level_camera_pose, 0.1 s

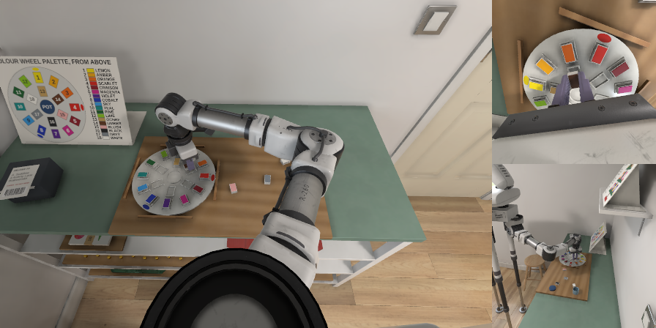R -184 610 461, 0 100 1, 49 1 -87, 18. Base. Head -7 53. Camera 668, 0 80 60, 100 0 0
R454652365500600501549501413018 B500500500 E500500

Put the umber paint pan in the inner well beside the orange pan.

R454655365500600501549501413000
